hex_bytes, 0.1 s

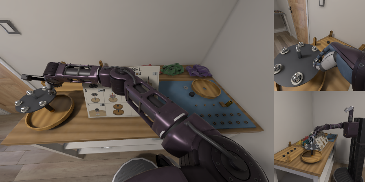R -453 350 326, -49 83 -27, -48 0 88, 9, tips 13 24 105, 13 52 106, 6 38 53, -9 36 47, -18 35 43. Base. Head -26 47. Camera 527, 0 73 68, 100 0 0

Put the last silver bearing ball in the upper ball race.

800800800800800800D357FF7E8801800818802800800800800800800800800800800800800800800
